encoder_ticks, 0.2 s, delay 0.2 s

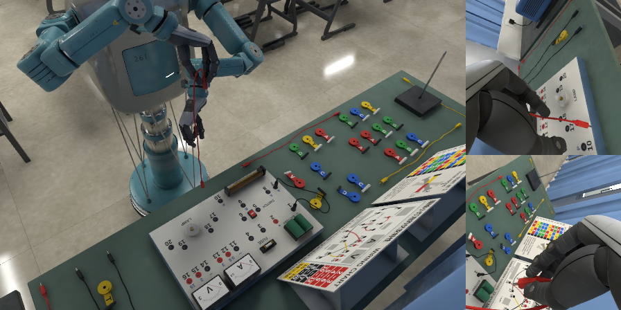R joints 108 24 -66 83 93 -77 -31, 534 -38 519, 44 -4 -89, 8 100 0, 5, tips 16 35 125, 24 54 126, 7 55 125. L joints 57 16 -63 111 33 -76 6, 461 -35 228, 34 8 -94, -42 90 -8, 17, tips 15 -24 125, 15 -69 125, 6 -43 74. Torso joints 379. Base. Camera 1113 -382 1026, -51 39 -77, 59 81 1
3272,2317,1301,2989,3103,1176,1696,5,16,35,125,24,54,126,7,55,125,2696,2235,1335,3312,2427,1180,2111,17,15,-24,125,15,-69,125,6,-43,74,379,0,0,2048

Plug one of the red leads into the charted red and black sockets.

3307,2299,1307,2948,3118,1155,1682,0,18,46,121,22,46,123,7,51,123,2748,2172,1285,3276,2413,1151,2056,17,15,-24,124,15,-69,125,6,-44,74,378,0,0,2048
